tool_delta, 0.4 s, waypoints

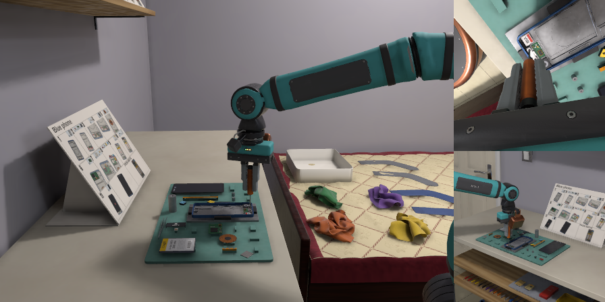R 58 382 959, 0 100 0, -95 0 32, 15. Base. Camera 1274, 0 29 96, 100 1 0

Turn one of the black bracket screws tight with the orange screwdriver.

R499500500500500389486 B500500500
